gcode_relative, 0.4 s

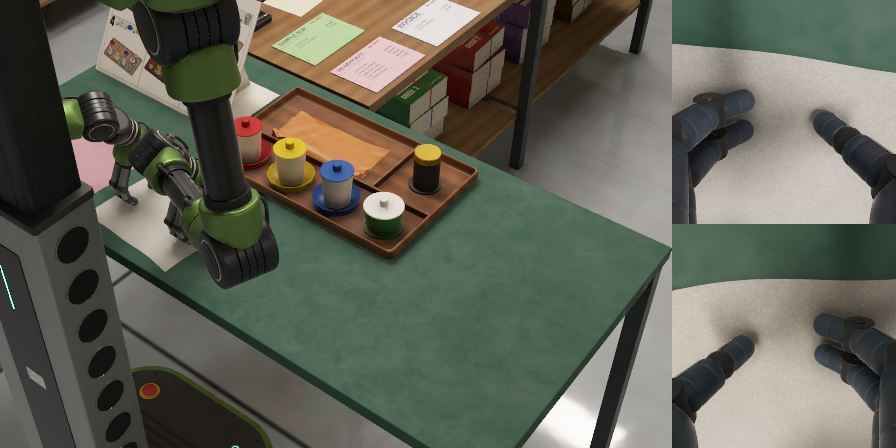R 236 -7 797, 0 0 -100, -100 7 0, 40, tips 0 -29 146, 12 28 147, -12 28 147. L 251 163 798, -1 0 -100, 100 -7 -1, 40, tips 0 29 146, 12 -28 147, -12 -28 147. Base. Camera -773 -1144 2168, 58 45 -67, 61 -79 -1

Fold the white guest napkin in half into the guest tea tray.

T1 G91 G1 X0.3 Y-0.2 Z0.5 A0.0 B0.0 C0.0 S29.8
T1 M100 (thumb) 0.0 0.8 -0.4
T1 M100 (index) 0.0 -5.9 0.0
T1 M100 (middle) 0.0 -5.3 0.1
T2 G91 G1 X0.0 Y0.0 Z0.0 A0.0 B0.0 C0.0 S25.9
T2 M100 (thumb) 0.0 -2.9 -0.3
T2 M100 (index) 0.0 6.2 0.0
T2 M100 (middle) 0.0 6.2 0.0
